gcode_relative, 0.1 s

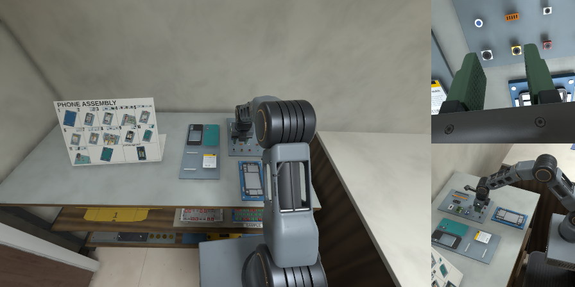R 598 -22 82, 19 -3 -98, -12 -99 1, 41. Base. Head -6 47. Camera 19 158 691, 68 -7 -73, -11 -99 0

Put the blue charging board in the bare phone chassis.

G91 G1 X17.7 Y3.1 Z-1.7
